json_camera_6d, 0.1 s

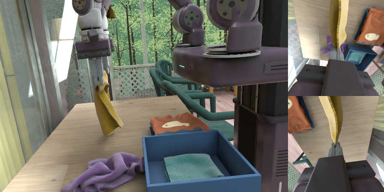R -155 -100 888, 10 96 26, -99 11 -4, 4. L -138 -46 683, 10 96 25, 99 -12 4, 4. Base. Camera 373, -8 -96 -26
{"right": {"position": [-0.155, -0.100, 0.888], "rotation": [0.066, 0.249, -0.966, -0.993, 0.115, -0.039], "gripper": 0.004}, "left": {"position": [-0.138, -0.046, 0.683], "rotation": [-0.070, -0.245, 0.967, 0.992, -0.116, 0.042], "gripper": 0.004}, "base": [0.000, 0.000, 0.000]}

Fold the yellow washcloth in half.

{"right": {"position": [-0.160, -0.124, 0.884], "rotation": [0.069, 0.249, -0.966, -0.993, 0.109, -0.043], "gripper": 0.000}, "left": {"position": [-0.144, -0.070, 0.679], "rotation": [-0.070, -0.244, 0.967, 0.993, -0.108, 0.045], "gripper": 0.000}, "base": [0.000, 0.000, 0.000]}
